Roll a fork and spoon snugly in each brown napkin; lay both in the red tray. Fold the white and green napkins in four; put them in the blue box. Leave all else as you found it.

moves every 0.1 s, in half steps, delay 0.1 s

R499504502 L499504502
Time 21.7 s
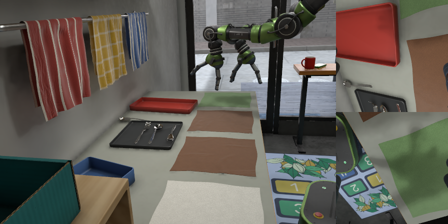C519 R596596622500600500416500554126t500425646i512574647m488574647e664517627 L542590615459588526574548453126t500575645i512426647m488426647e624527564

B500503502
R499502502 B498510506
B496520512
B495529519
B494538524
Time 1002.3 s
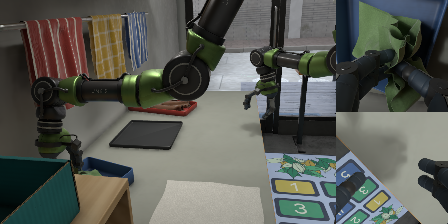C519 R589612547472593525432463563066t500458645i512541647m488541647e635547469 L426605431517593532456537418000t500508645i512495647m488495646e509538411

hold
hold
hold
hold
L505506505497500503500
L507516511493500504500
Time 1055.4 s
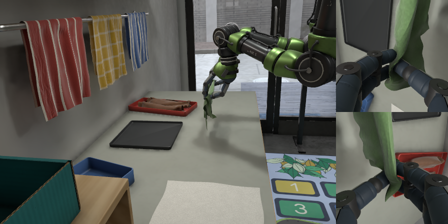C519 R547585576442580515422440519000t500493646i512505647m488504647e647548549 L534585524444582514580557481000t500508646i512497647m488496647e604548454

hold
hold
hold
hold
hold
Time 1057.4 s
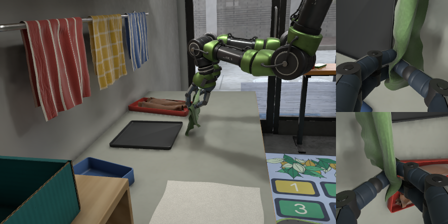C519 R531596579453587512415451521000t500493646i512505647m488504647e626544554 L518596528456589511586546479000t500508646i512497647m488496647e590544465

R527546494497500486500 L527548492497500486500
R533544492497500488500 L533546490497500486500
R535542492497500488500 L537544489497500488500
R537542491497500488500 L537544489497500488500
R535542492497500488500 L537546489497500488500
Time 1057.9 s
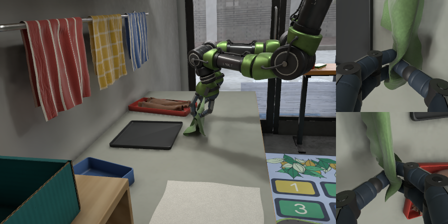C519 R537606578461592510411460522000t500493646i512505647m488504647e626544554 L524606526464593509590537478000t500508646i512497647m488496647e590544465

R535542492497500488500 L535544490497500488500
R535540492497500488500 L537540491497500488500
R537536491497500488500 L539538491497500488500
R539536491497500488500 L538538489497500486500
R539536491497500488500 L538538489497500486500
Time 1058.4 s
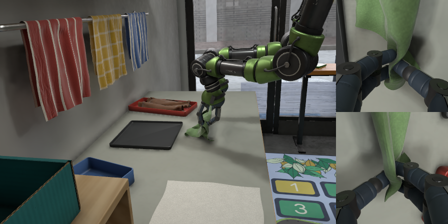C519 R544615576469595508408468523000t500493646i512505647m488504647e628544554 L531615525472596507593529477000t500508646i512497647m488496647e592545464

R537536491497500488500 L538538489497500488500
R535530492498500490500 L537532489498500490500
R533524492498500490500 L535526490498500490500
R531520493498500492500 L533522490498500490500
R529516493498500492500 L531520493498500490500
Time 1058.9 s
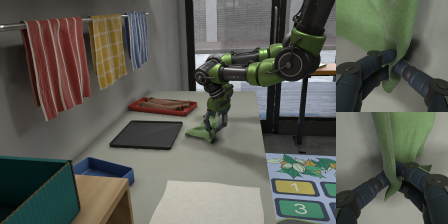C519 R551621574476597506406475523000t500493646i512505647m488504647e630545554 L538621523478598505595522477000t500508646i512497647m488496647e593545464

R529516493498500492500 L531520491498500492500
R529516493498500492500 L529518491498500492500
R521512495 L523512493
hold
hold
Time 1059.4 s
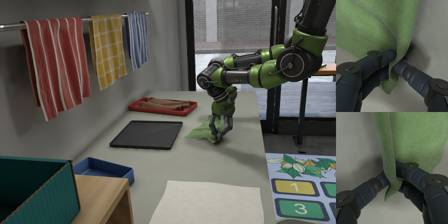C519 R557625573481598505405481524000t500493646i512505647m488504647e631545553 L544625521484599504596516477000t500508646i512497647m488496647e594546463

hold
hold
hold
hold
hold
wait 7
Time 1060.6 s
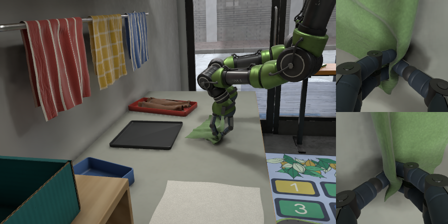C519 R557625573481598505405481524000t500493646i512505647m488504647e632545553 L544625521485599504596516477000t500508646i512497647m488496647e594546463

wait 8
Rt500516492i500488494m500488494 Lt500484492i500511494m500512494
Rt500508496i500495497m500495497 Lt500491496i500504497m500505497
Rt500499499i500503499m500503499 Lt500500499i500496499m500496499
Rt500495500i500506500m500507500 Lt500504500i500492500m500493500
Rt500494500i500506500m500507500 Lt500505500i500493500m500493499
R502498500t500495500i500505500m500506500 Lt500505500i500494500
Rt500498500i500502500m500502500 Lt500502500i500498500m500498500
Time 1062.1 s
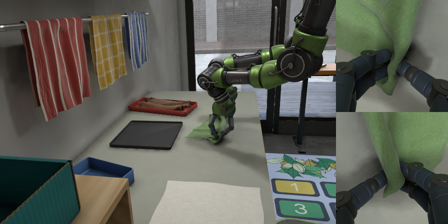C519 R557625573481598505405481524005t500488646i512510647m488510647e632545553 L544625521485599504596516477004t500512646i512490647m488490646e594546463

hold
Rt500498500i500502500m500502500 Lt500502500i500497500m500497500
hold
Rt500498500 Li500498500
Li500499500
Rt500496500i500504500m500504500 Lt500503500i500497500m500497500
R502498500 Lt500503500
Rt500497500m500503500
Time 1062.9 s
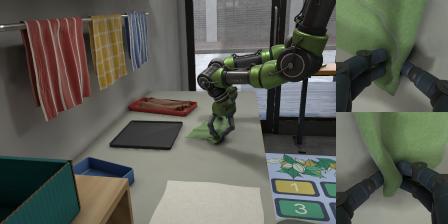C519 R557625573481598505405481524012t500485645i512514647m488514647e632545553 L544625521485599504596516477012t500515645i512486646m488486646e594546463

hold
Rt500497500i500503500m500503500 Lt500504500i500496500m500496500
Ri500503500m500503500
hold
hold
Rt500497500i500504500m500504500 Lt500503500i500497500m500497500
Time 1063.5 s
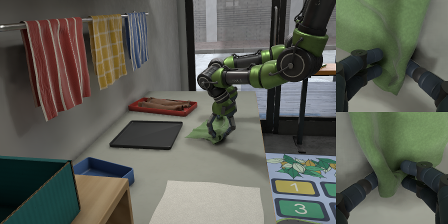C519 R557625573481598505405481524023t500479645i512520647m488519647e632545553 L544625521485599504596516477024t500521646i512480647m488480646e594546463

Rt500497500 Li500497500
hold
hold
R500494500t500497500i500502500m500503500 L500494500500500502500t500503500i500497500m500497500
R500484500501500504500m500502500 L500484500501500504500
R498474500502500508500t500496500i500504500m500504500 L498474500502500508500t500504500i500496500m500496500
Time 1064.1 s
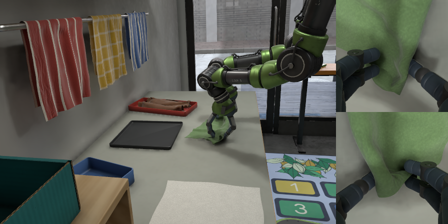C519 R557625573481598505405481524030t500476646i512523647m488523647e632545553 L544625521484599504596516477030t500524646i512477647m488477646e594546463

R498470500502500510500 L498470500502500510500
R498468499502500510500t500496500i500504500m500504500 L498468500502500510500t500504500i500496500m500496500
R496468499502500510500 L498468500502500510500
R495472503502502510500 L488472503502502508500
R490478511502504508500 L474480510501504504500
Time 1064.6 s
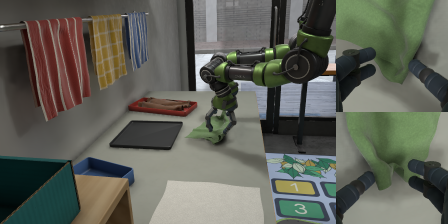C519 R556619573475597506406474523041t500470646i512528647m488528647e636546552 L543619522478597505595523477041t500530646i512472647m488472646e597546460

R490484517501506506500 L459484520500506500500
R489488521501508504500 L451488526500508498500
R487490524503510503500 L447488527500510498500
R487490524503510503500 L446490525500510498500
R487490522501510504500 L448488525500510498500
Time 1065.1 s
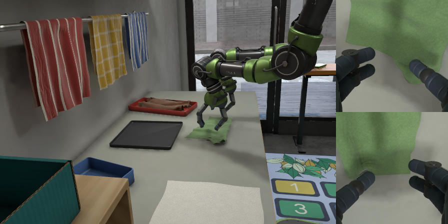C519 R554616577472596508408471527042t500470646i512529647m488529647e635546553 L535616526478597506593523473042t500530646i512471647m488471646e591544466

R489490521501510504500 L448488525500510498500
R489490521501510504500 L449488527500510498500
R489490521501510504500 L449490527500510498500
R490490519500508502500 L456490521
L472492513
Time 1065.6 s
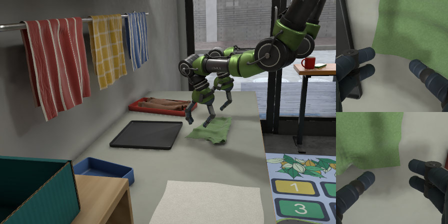C519 R551614582470595511412468534042t500470646i512529647m488529647e633546554 L523614532481598508591521465042t500530646i512471647m488471646e580539474

R497496505 L489496505500502500500
L498498500
R502498500
hold
hold
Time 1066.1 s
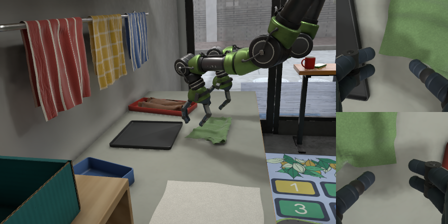C519 R550614583470595512412468535042t500470646i512529647m488529647e632545555 L521613533481598508591521464042t500530646i512471647m488471646e577537477

hold
hold
L500500500
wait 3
R503512493499504494500 L504512499499498496500
R504526489495508487500 L506526499498496490500
R505536485491510480500 L508538498497494486500
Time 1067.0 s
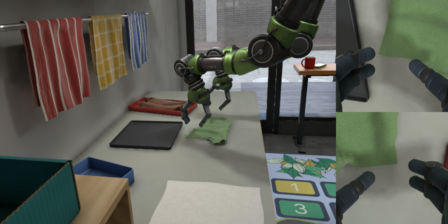C519 R550614583471595512412469536042t500470646i512529647m488529647e632545555 L520614533481598508591520464042t500530646i512471647m488471646e576537478

R502538483491512478500 L508542498496492484500
R504540483490512476500 L508542498496492484500
R505538485491512478500 L508540498496494484500
R504530489492508481500 L508530498497494488500
R503522493493504487500 L506520499498496492500
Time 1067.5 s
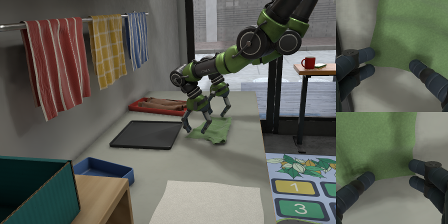C519 R551623580488599507412487545042t500470646i512529647m488529647e622542558 L522624533492600504595508469042t500530646i512471647m488471646e569531483

R501516498493502489500 L503514497499498494500
R501512498494500491500 L501512498499498496500
R500512500496500491500 L501512498499498496500
R502512500496500493500 L503510497499498496500
R500508500497500495500
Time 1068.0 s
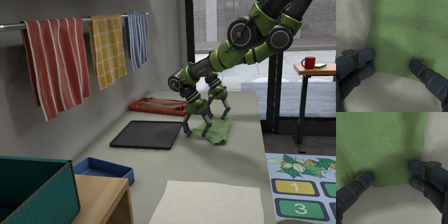C519 R551627579496600502412495546042t500470646i512529647m488529647e615538560 L522627533496600503595504471042t500530645i512471647m488471646e563524488

L503506497
L503504497500500500500
hold
hold
Rt500504500i500495500m500496500 Lt500497501i500504500m500504500
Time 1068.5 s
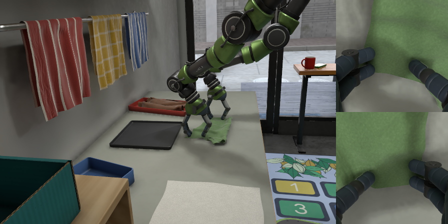C519 R551627579498600501412498547042t500470645i512529647m488529647e611536562 L522627533498600502596502471041t500530645i512471647m488471646e559520491

Rt500505500i500494500m500495500 Lt500496500i500505500m500505500
Rm500495500 Li500505500
Rt500505500i500494500m500495500 Lt500495500i500505500m500505500
Rt500505500i500494500m500495500 Li500505500m500504500
Rt500505500i500494500m500495500 Lt500501500i500505500m500504500
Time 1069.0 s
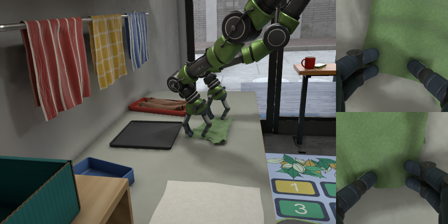C519 R551627579498600501412498547032t500473645i512522647m488523647e611536562 L523627533498600502596502471034t500528645i512477647m488477646e559519491

Rt500505500i500494500m500495500 Li500505500m500504500
Rt500505500i500494500m500495500 Li500505500m500504500
Rt500505500i500494500m500495500 Li500505500m500504500
R502502500t500505500i500494500m500495500 Lt500501501i500505500m500504500
Rt500500499i500494499m500495500 Li500505500m500504500
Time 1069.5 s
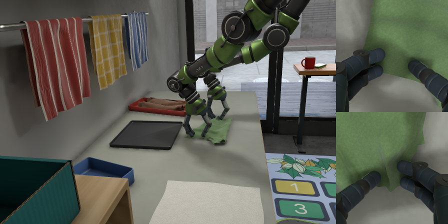C519 R551627579498600501412498547020t500478646i512514647m488516647e611536562 L522627533498600502596502471029t500529645i512484647m488482646e558519491

Rt500499500i500493499m500495500 Li500505500m500504500
Ri500494500m500495500 Li500505500m500504500
Ri500495500m500495500 Li500505500m500505500
Ri500495500m500495500 Li500505500
Ri500494499m500495499 Li500505500m500505500
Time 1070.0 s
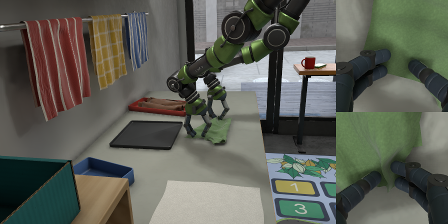C519 R551627579498600501412498547013t500478645i512506647m488509647e611536562 L522627533498600502596502471023t500529645i512491647m488488646e558519491

Ri500494500m500494500 Li500506500m500505500
Rm500495500 Li500506500m500505500
Rm500495500 Li500506500m500505500
Rt500502500i500497499m500498499 Lm500505500
Rt500508498i500494497m500495497 Lm500505500
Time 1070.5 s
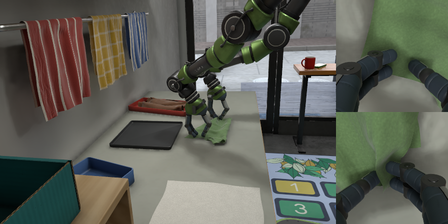C519 R551627579498600501412498547008t500478646i512501647m488503647e611537562 L522627533498600502596502471016t500529645i512498647m488495647e558519491

Rt500513496i500491495m500492496 Lt500499500i500502499m500501500
Rt500514495i500491495m500492496 Lt500494499i500505498m500503498
Rm500493497 Lt500489497i500508496m500506496
Lt500486496i500509495m500508495
Lm500507497
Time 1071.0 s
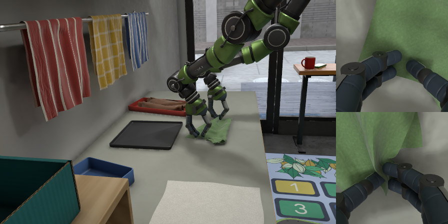C519 R551628579498600501412498547000t500483644i512497645m488500645e612537562 L522628533498600502596502471004t500524644i512505645m488501644e559519491

Lt500493498
Li500502499m500503499
Lt500496500
Lm500502500
hold
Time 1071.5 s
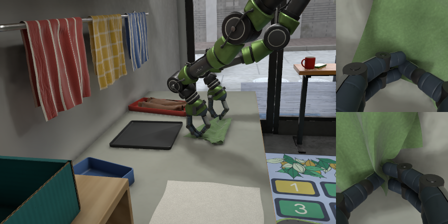C519 R551628579498600501411498546000t500483644i512497645m488500645e612537561 L522628533498600502596503471000t500516642i512507643m488506642e559520491

L503498497t500496499m500503500
hold
Lt500496499m500503499
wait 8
R502498500
R501492498503500505500 L502494500501502504500
R501484498507500513500 L504484499502504508500
R501478498510500518500 L507476496503504512500t500496499
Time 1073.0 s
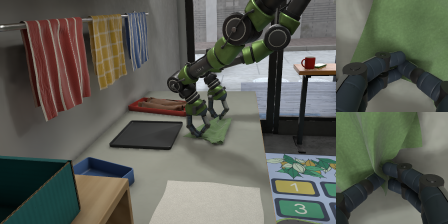C519 R551627579497600501412497546000t500483644i512497645m488500645e613537561 L522628533497600502596503471000t500516643i512507643m488507643e559520491

R501474498511500520500 L509470494503506514500m500503499
R501472498511500520500 L509470494501506514500
R501474498508500519500 L507474496501506514500t500501502i500493503m500493503
R500482500507500513500 L504482499t500501503i500489504m500489503
R500490500504500507500 Lt500500502i500490503
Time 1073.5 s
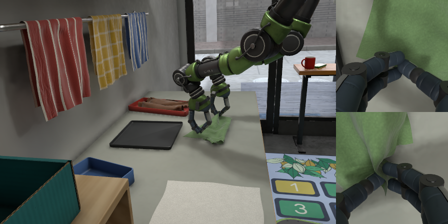C519 R551622579483598509413481546000t500483644i512497645m488500645e624542557 L523623533488599504593513467000t500516644i512505644m488505645e571533482

L502496500t500498501
Lt500496500
Lt500496500
Lt500495500
Lt500496500
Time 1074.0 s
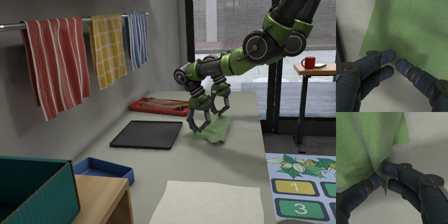C519 R550622579481598510413479545000t500483644i512497645m488500645e626543556 L523622533487599504593514466000t500513645i512496647m488496647e573534481

Lt500495500
L501498498t500495500
Lt500497500
Lt500496498i500504498m500504498
Lt500492495i500508496m500508496
R502504500 L502504500t500489494i500510495m500510495
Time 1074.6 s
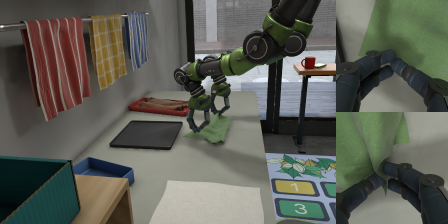C519 R550622579481598510413479545000t500483644i512497645m488500645e626543556 L523622533487599504593514466000t500507645i512496647m488496647e573534481

R502514500e496514501 L502514500t500493496i500506497m500506497e497514503
R502526500e496526501 L502524500t500500501i500501500m500501500e497526503
R501528498e498532500 L501526498e498530500
Le498520500
L501508498i500501500m500501500
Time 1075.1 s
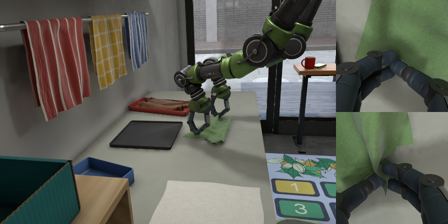C519 R551625580481598510413479545000t500483644i512497645m488500645e626547556 L523625533487599504593514466000t500506645i512498646m488498646e573537481

Lt500499499
L502500500
hold
hold
L502498500500502500500i500501499
L501494498499508496500t500503500i500497500m500497500
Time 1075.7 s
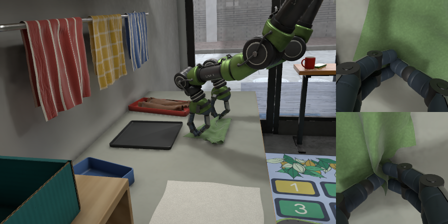C519 R551626579481598510413479545000t500483644i512497645m488500645e626548556 L523626533487599504593514466000t500507645i512497646m488497646e573539481

L500492498498516492500t500517502i500484502m500483502
L498490499496522491500t500530502i500470502m500470502
L498488499496524491500t500527501i500466500m500466500
L501490498496518493500t500522499m500474499
L501494498i500485499
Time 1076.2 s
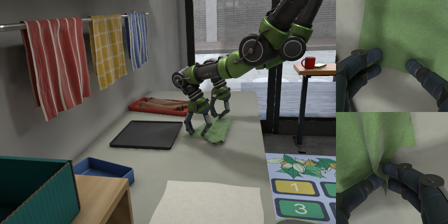C519 R551626579481598510413479545000t500483644i512497645m488500645e626548556 L523625533491600504590510458029t500526647i512480648m488479648e570536483

R502498500 L502496500500504498500i500493499
L502498500
hold
hold
hold
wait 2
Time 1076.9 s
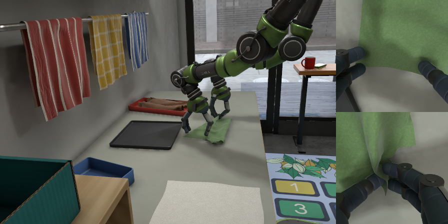C519 R551626579481598510413479545000t500483644i512497645m488500645e626548556 L523625533494600503587507452065t500542645i512459646m488459647e569535485

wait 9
L501502498500500498500
L501508498497500497500
L500510500497500495500
L502512500496500493500
L500512500496500493500
L501512498
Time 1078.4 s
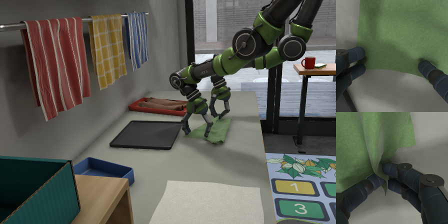C519 R551626579481598510413479545000t500483644i512497645m488500645e626548556 L523626533497600502588504452065t500542645i512459646m488459647e566531488

L501506498499500496500
L503504497500500498500
hold
hold
hold
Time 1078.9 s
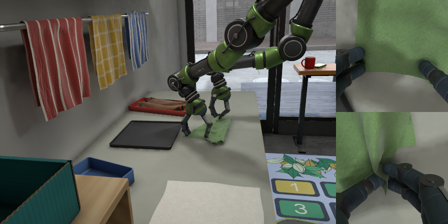C519 R551626579481598510413479545000t500483644i512497645m488500645e626548556 L522628533499600500588501452066t500542645i512459646m488459646e561525492

hold
L503504497500500498500
L507502494499500496500t500495500i500504500m500504500e455438537
Li500505500m500505500e457438537
Le473458523
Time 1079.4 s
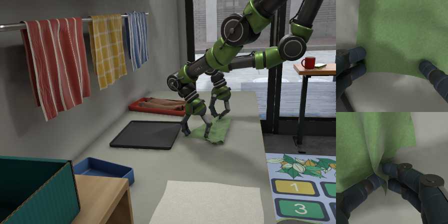C519 R551626579481598510413479545000t500483644i512497645m488500645e626548556 L522628534500600500588500452064t500542645i512461646m488461646e558522494

Lt500495500i500505500m500505500e490486509
Lt500495501i500505501m500505501e499500502
Lt500495500e502506500
Lt500495500i500505501e501508498
Lt500495500m500505500e503510497
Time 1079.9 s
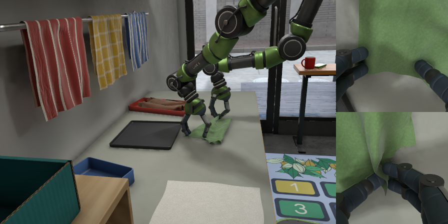C519 R551626579481598510413479545000t500483644i512497645m488500645e626547556 L522627534500600500588500452056t500537646i512463647m488463647e554515497

L512504491497500497500t500495500i500505500e503510497
Lt500495500i500501500m500501500e505510497
Lt500495500
Lt500495500
Lt500495500i500500501
Lt500495500m500500501
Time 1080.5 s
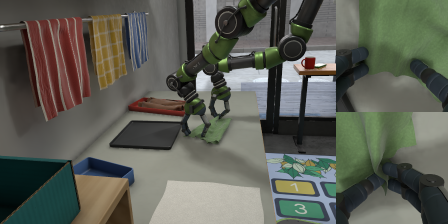C519 R551626579481598510413479545000t500483644i512497645m488500645e626548556 L522627534501600500588499452050t500530646i512463646m488463646e554516498

Lt500494500
Lt500494500
Lt500494500
Lt500494500
Lt500494500
Lt500494500
